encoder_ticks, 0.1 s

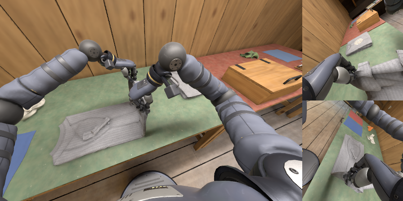R joints 68 29 -47 125 87 -94 4, 377 -35 1009, 1 -7 -100, 13 99 -7, 0, tips 14 35 124, 21 48 125, 2 48 125, -13 46 122, -28 49 109. L joints 85 28 -73 88 93 -58 -6, 579 -14 1009, 3 -17 -98, -43 89 -17, 1, tips 14 -37 125, 20 -54 127, 3 -53 126, -13 -48 122, -28 -49 109. Torso joints 625. Base. Head -12 48. Camera 127 -17 1335, 65 -14 -74, -21 -98 0
2819,2380,1515,3467,3035,979,2092,0,14,35,124,21,48,125,2,48,125,-13,46,122,-28,49,109,3019,2371,1217,3052,3104,1383,1981,1,14,-37,125,20,-54,127,3,-53,126,-13,-48,122,-28,-49,109,625,0,0,2048,1913,2594

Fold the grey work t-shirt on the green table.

2860,2327,1499,3443,3032,967,2132,0,19,69,108,19,30,116,5,39,120,-13,46,122,-28,49,109,3020,2410,1243,3068,3133,1366,1959,0,20,-76,106,19,-31,116,5,-41,120,-13,-46,122,-28,-49,109,625,0,0,2048,1912,2594
